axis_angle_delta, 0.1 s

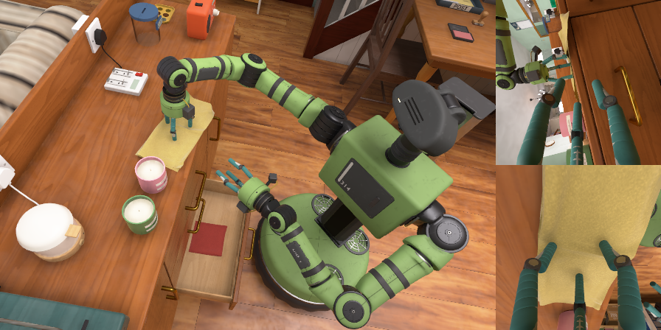R 434 -509 597, 0 -1 -100, -98 21 0, 71. L 384 -295 588, 11 -98 -14, -32 10 -94, 47. Camera 713 75 1383, -41 -37 -83, -79 59 13

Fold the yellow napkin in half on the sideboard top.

right position: -0.4 1.9 -0.2; rotation: 0.79 0.56 -0.24 0.2; gripper: 7.1
left position: -0.4 -3.7 0.0; rotation: 0.11 -0.99 -0.09 10.7
